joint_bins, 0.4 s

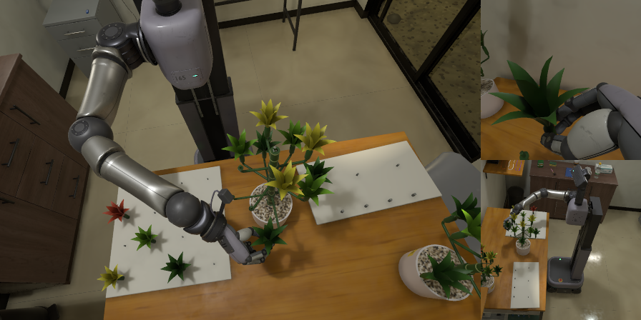R joints 84 18 89 69 94 28 -116, 622 146 239, -14 81 -57, 99 8 -13, 6, tips 13 28 104, 20 46 105, 5 48 105, -9 36 47. Torso joints 838. Base. Camera 712 122 807, -48 -1 -88, 14 99 -9

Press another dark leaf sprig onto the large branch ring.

126 124 134 123 138 134 111 0 128 128 128 128 128 128 128 128 128 128 128 128 128 128 128 128
